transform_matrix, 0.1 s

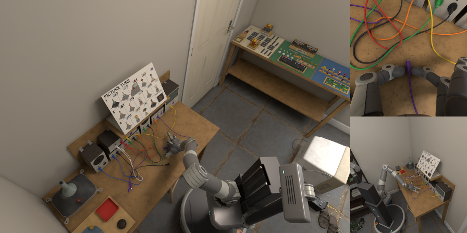R 433 -401 8, 58 -31 -76, -35 -93 11, 14, tips 0 -21 157, 30 121 160, 0 17 160, -30 125 157. Camera 513 343 1460, -10 -58 -81, -100 7 7
matrix: 0.738 -0.353 0.576 0.433 -0.204 -0.929 -0.308 -0.401 0.644 0.110 -0.757 0.008; gripper: 0.014; thumb: 0.000 -0.021 0.157; index: 0.030 0.121 0.160; middle: 0.000 0.017 0.160; ring: -0.030 0.125 0.157

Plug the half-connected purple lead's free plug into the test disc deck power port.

matrix: 0.741 -0.352 0.572 0.432 -0.200 -0.928 -0.313 -0.401 0.641 0.118 -0.758 0.005; gripper: 0.007; thumb: 0.000 -0.018 0.158; index: 0.030 0.124 0.157; middle: 0.000 0.012 0.160
